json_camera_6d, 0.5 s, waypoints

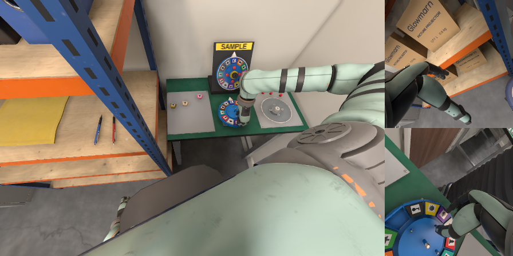R 210 -42 640, -7 10 99, 7 99 -9, 20, tips 12 17 104, 13 62 105, 6 37 62. L -313 404 704, -4 45 89, 42 82 -40, 81, tips 13 10 103, 18 -89 104, 3 -90 105. Base. Camera 903, 4 -45 -89
{"right": {"position": [0.210, -0.042, 0.640], "rotation": [0.994, -0.067, 0.081, 0.075, 0.993, -0.094], "gripper": 0.020, "thumb": [0.012, 0.017, 0.104], "index": [0.013, 0.062, 0.105], "middle": [0.006, 0.037, 0.062]}, "left": {"position": [-0.313, 0.404, 0.704], "rotation": [0.907, -0.359, 0.222, 0.420, 0.816, -0.396], "gripper": 0.081, "thumb": [0.013, 0.010, 0.103], "index": [0.018, -0.089, 0.104], "middle": [0.003, -0.090, 0.105]}, "base": [0.000, 0.000, 0.000]}

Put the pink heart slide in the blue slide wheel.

{"right": {"position": [0.210, -0.054, 0.615], "rotation": [0.994, -0.067, 0.081, 0.096, 0.893, -0.440], "gripper": 0.020, "thumb": [0.013, 0.017, 0.104], "index": [0.013, 0.062, 0.105], "middle": [0.006, 0.036, 0.062]}, "left": {"position": [-0.313, 0.404, 0.704], "rotation": [0.907, -0.359, 0.221, 0.420, 0.816, -0.396], "gripper": 0.081, "thumb": [0.013, 0.010, 0.103], "index": [0.018, -0.089, 0.104], "middle": [0.003, -0.089, 0.105]}, "base": [0.000, 0.000, 0.000]}
